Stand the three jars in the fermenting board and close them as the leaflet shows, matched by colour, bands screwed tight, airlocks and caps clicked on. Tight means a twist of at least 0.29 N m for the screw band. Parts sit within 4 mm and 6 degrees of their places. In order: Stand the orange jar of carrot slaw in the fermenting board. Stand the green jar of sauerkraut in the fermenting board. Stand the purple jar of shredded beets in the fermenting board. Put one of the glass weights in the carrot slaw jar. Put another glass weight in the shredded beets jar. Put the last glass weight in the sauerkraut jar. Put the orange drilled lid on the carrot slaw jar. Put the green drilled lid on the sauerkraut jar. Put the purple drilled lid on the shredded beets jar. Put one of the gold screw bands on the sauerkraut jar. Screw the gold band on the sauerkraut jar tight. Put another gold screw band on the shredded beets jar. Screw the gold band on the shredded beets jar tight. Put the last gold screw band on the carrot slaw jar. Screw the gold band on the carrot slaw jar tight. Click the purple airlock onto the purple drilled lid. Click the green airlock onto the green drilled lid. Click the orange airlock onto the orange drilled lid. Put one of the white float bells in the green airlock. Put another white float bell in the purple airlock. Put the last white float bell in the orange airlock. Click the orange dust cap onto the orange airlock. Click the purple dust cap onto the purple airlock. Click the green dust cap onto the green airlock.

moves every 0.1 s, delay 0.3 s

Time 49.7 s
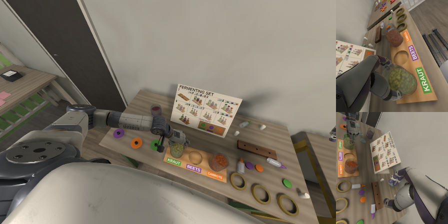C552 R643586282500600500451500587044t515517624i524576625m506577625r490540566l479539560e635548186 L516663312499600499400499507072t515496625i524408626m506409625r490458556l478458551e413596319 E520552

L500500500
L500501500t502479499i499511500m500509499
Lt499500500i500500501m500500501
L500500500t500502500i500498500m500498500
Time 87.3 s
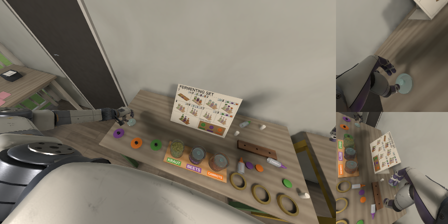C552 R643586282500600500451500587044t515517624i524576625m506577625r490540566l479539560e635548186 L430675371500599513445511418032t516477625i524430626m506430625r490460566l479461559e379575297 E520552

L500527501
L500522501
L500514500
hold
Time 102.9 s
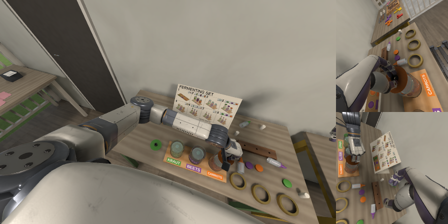C552 R643586282500600500451500587044t515517624i524576625m506577625r490540566l479539560e634548186 L576650292503600500400503506013t515465625i524437626m506436625r490457556l478458551e473597325 E520552

hold
hold
L500502500500500504500e507493502
L499503500500500508500
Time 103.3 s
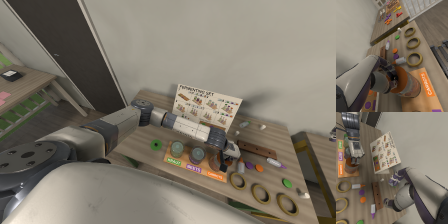C552 R643586282500600500451500587044t515517624i524576625m506577625r490540566l479539560e635548186 L576652292504600500400504506013t515465625i524437626m506436625r490457556l478458551e473597325 E520552

L499504501501500510500
L499504501501500510500
L500505501
L500505500500500503500
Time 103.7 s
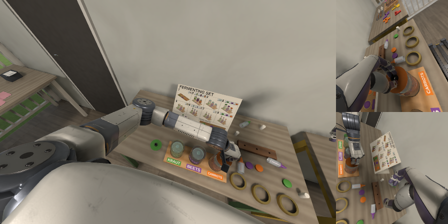C552 R643586282500600500451500587044t515517624i524576625m506577625r490540566l479539560e635548186 L575653292497600500400497506013t515465625i524437626m506436625r490457556l478458551e477595325 E520552

L501504500
L502502500
L502502500500500496500
L500504500500500493500
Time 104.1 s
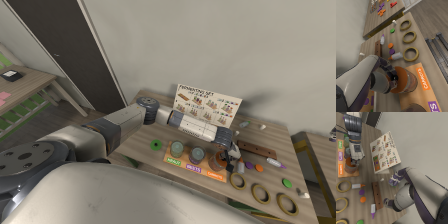C552 R643586282500600500451500587044t515517624i524576625m506577625r490540566l479539560e634548186 L575655292489599501401489506013t515465625i524437626m506436625r490457556l478458551e480594324 E520552

L497505501499500491500
L496504500499500492500
L497503500500500494500
hold
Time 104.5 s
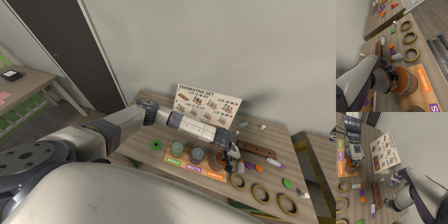C552 R643586282500600500451500587044t515517624i524576625m506577625r490540566l479539560e635548186 L575656292495600501400495506013t515465625i524438625m506436625r490457556l478458551e476596324 E520552

hold
hold
L501500501t502493498i499504499m500503499
L500499501t501500500i500499500m500501500
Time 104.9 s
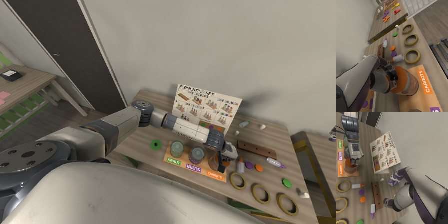C552 R643586282500600500451500587044t515517624i524576625m506577625r490540566l479539560e635548186 L575657292502600500400502506013t515465625i524437625m506436625r490457556l478458551e474598324 E520552

Lt500502500i500498500m500498500
Lt500504500i500496500m500495500
Lt499512500i500491500m500490500r500501502l500501501
Lm500491500r501503503l501503503
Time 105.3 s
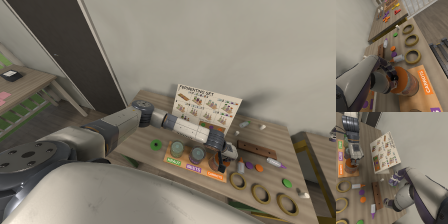C552 R643586282500600500451500587044t515517624i524576625m506577625r490540566l479539560e635548186 L575657292502600500400502506016t515466625i524436626m506436625r490457556l478458551e473598324 E520552

Lt500507500i500496500m500498500r500502506l501502505
Lm500502500r500501504l500501503
L498494500i499501500l500500502
L494484502r500500502l500500502
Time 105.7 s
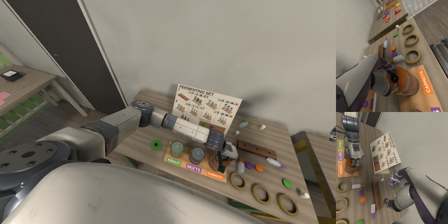C552 R643586282500600500451500587044t515517624i524576625m506577625r490540566l479539560e635548186 L575657292502600500400502506036t514478625i524428626m506426625r490460559l479461554e473598324 E520552

L482478506500498500500
L464479512499497500500r500500502e465489515
L449486517499496500500r500500502l501500502e450490516
L443493520500496500500r500500502e442491512
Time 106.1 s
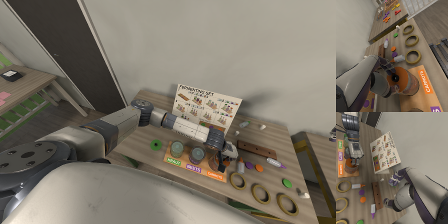C552 R643586282500600500451500587044t515517624i524576625m506577625r490540566l479539560e634548186 L572652293502600500400502506034t515478625i523429626m506429625r490460563l478461557e470596326 E520552

L441499520500495500500r500500502e440494505
L441501520500495500500r500500502l500500501e437492501
L441502519500495500500e436490497
L442502519500496500500
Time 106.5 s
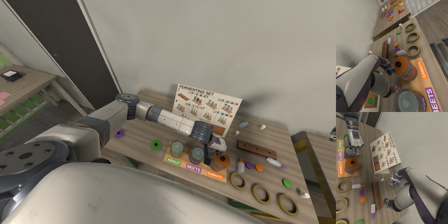C552 R643586282500600500451500587044t515517624i524576625m506577625r490540566l479539560e635548185 L551648300503600500400503500034t515477625i523429626m506429625r490460565l479461559e449593331 E520552

L442502520500496500500
L442503520499495501500
L442504520499495500500
L442504520500495500500
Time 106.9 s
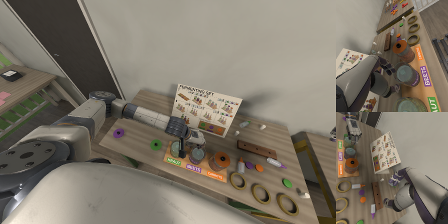C552 R643586282500600500451500587044t515517624i524576625m506577625r490540566l479539560e635548186 L528648308503600501400503493034t515477625i523429626m506429625r490460566l479461559e423588329 E520552

L442507520500496500500e448472475
L444510518500496500500e455472475
L445519519500496500500
L450529517500496500500
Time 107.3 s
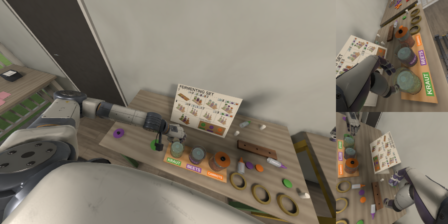C552 R643586282500600500451500587044t515517624i524576625m506577625r490540566l479539560e635548185 L508649315503600501401503487034t515477625i523429626m506429625r490460566l479461559e401579320 E520552

L459539514500497500500
L472548510500497501500
L484549506
L494543502
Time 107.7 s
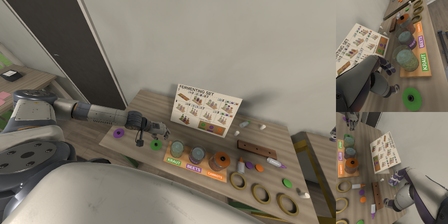C552 R643586282500600500451500587044t515517624i524576625m506577625r490540566l479539560e635548186 L486660323504600501402504482034t515477625i523429626m506429625r490460566l479461559e389573311 E520552

L499529501
L501514500
hold
hold
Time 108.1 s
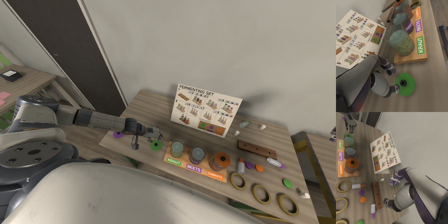C552 R643586282500600500451500587044t515517624i524576625m506577625r490540566l479539560e635548185 L481677325503600501402503480034t515477625i523429626m506429625r490460566l479461559e391580311 E520552

hold
L499510500500500499500
L498520500
L498525500
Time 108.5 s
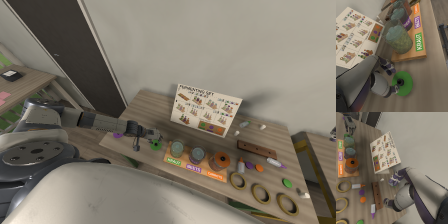C552 R643586282500600500451500587044t515517624i524576625m506577625r490540566l479539560e635548186 L481678325503600501402503480034t515477625i523429626m506429625r490460566l479461559e392580311 E520552

L500521501
L500513500
L500505500
hold
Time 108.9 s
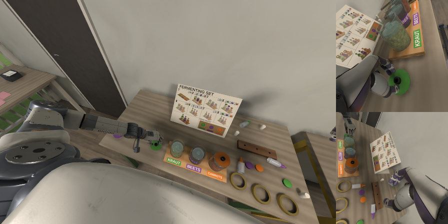C552 R643586282500600500451500587044t515517624i524576625m506577625r490540566l479539560e635548186 L481686325504600501402504480034t515477625i523429626m506429625r490460566l479461559e394585311 E520552

hold
Lt500494500i500506500m500505500
hold
Lt500493500i500506500m500505500
Lt500493500i500506500m500505500
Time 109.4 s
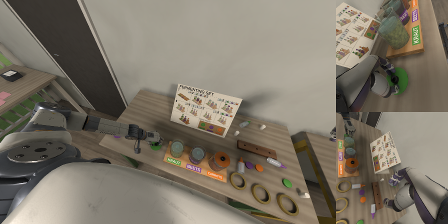C552 R643586282500600500451500587044t515517624i524576625m506577625r490540566l479539560e635548186 L481687325504600501402504480034t515478625i523429626m506429625r490460566l479461559e394586311 E520552

Lt500494500i500506500m500505500
Lt500493500i500501500m500505500
Lt500493499i500499499m500499500
Lt500497499i500504499m500501499
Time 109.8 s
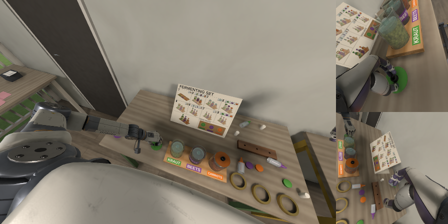C552 R643586282500600500451500587044t515517624i524576625m506577625r490540566l479539560e635548186 L481687325504600501402504480019t515470625i524436626m506436626r490460566l479461559e394586311 E520552

Lt501493497i500508498m500504498r500500499l500500499
Lt501490496i499510498m500508497r500500497l501500497
Lt502486495i498509497m500508497
Lt502486496i498508498r500500497
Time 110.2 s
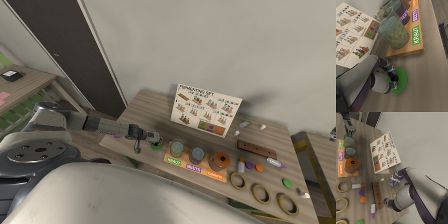C552 R643586282500600500451500587044t515517624i524576625m506577625r490540566l479539560e635548186 L481687325504600501402504480016t514468625i524437626m506437625r490460566l479461559e394586311 E520552

Lm499506498r500500497l501500497
hold
Lr500500497
Lr500500497l500500498
L500496500
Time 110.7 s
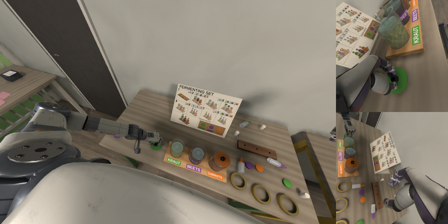C552 R643586282500600500451500587044t515517624i524576625m506577625r490540566l479539560e635548186 L481687325504600501402504480014t514467624i524438626m506438625r490460562l479461555e394586311 E520552

L500487500
L500472500r500499498l500499499
L501458500500501500500
L504448499
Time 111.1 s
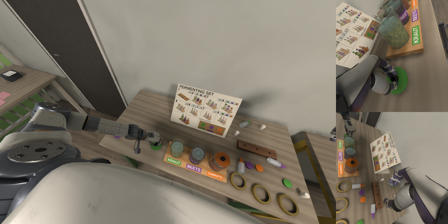C552 R643586282500600500451500587044t515517624i524576625m506577625r490540566l479539560e635548186 L481686325504600501402504480014t515467624i524438626m506439625r490460559l479461553e393585311 E520552

L510444497500502500500i499509497m500505498r499499499l500499499
L519446493499504500500e497476506
L530452489499506500500e507485513
L541462485500509500500r500499499l500499499e518496521
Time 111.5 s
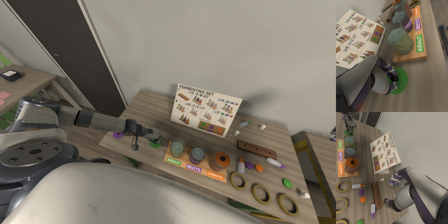C552 R643586282500600500451500587044t515517624i524576625m506577625r490540566l479539560e635548186 L482666324504600501402504481014t515467624i524438626m506439625r490459557l479460552e389574311 E520552

L548473483500510500500
L553483482500511500500
L554490481500511500500
L547499483500510500500
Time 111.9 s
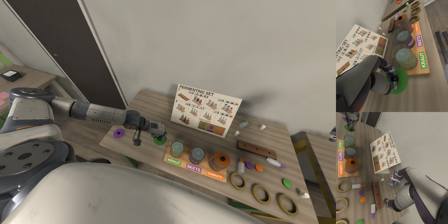C552 R643586282500600500451500587044t515517624i524576625m506577625r490540566l479539560e635548186 L497651319504600501400504492014t515467624i524439626m506439625r490458556l478458551e395572318 E520552

L533509488500507500500
L518513493
L506509497500501500500
hold
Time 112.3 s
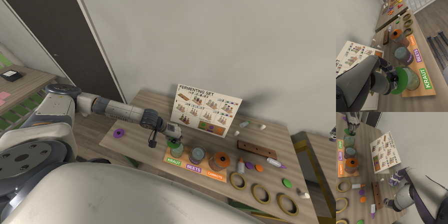C552 R643586282500600500451500587044t515517624i524576625m506577625r490540566l479539560e634548186 L513649313503600500400503504014t515467624i524439626m506439625r490458556l478458551e411579327 E520552

hold
hold
L501502501499500503500
L501503501498500506500
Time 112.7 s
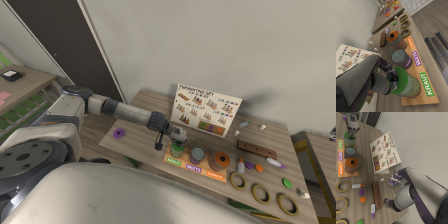C552 R643586282500600500451500587044t515517624i524576625m506577625r490540566l479539560e635548186 L516652312503600500400503506014t515467624i524439626m506439625r490458556l478458551e413580328 E520552

L500504501498500508500
L500505501499500508500
L500505501499500505500
L500505500
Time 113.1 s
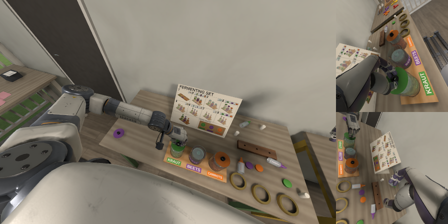C552 R643586282500600500451500587044t515517624i524576625m506577625r490540566l479539560e635548186 L516653312497600498400497506014t515467624i524439626m506439625r490458556l478458551e416580329 E520552

L501504500
L502503500
L501502500500500497500
L499503500500500493500e491501495
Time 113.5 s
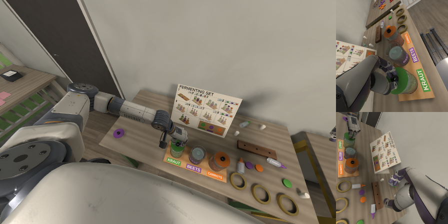C552 R643586282500600500451500587044t515517624i524576625m506577625r490540566l479539560e635548186 L516655312492600497400493506014t515467624i524439626m506439625r490458556l478458551e419580330 E520552

L497504500500500491500
L497504500500500491500
L498503500
L499501500
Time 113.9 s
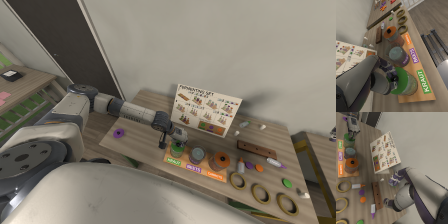C552 R643586282500600500451500587044t515517624i524576625m506577625r490540566l479539560e635548186 L516656312500600497400500506014t515467624i524439626m506439625r490458556l478458551e416581329 E520552

hold
hold
hold
Lt501493498i499505498m500502499
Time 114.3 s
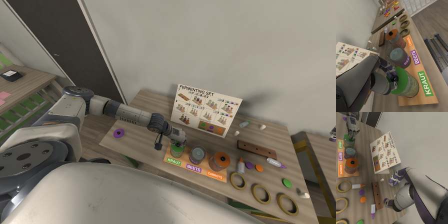C552 R643586282500600500451500587044t515517624i524576625m506577625r490540566l479539560e635548186 L516657312504600497400504506014t515467624i524439626m506439625r490458556l478458551e414581327 E520552

L500499500t500501500i500501500m500501500
Lt500502500i500498500m500498500
Lt500504500i500496500m500496500
Lt500508500i500490500m500490500r500501502l500501501
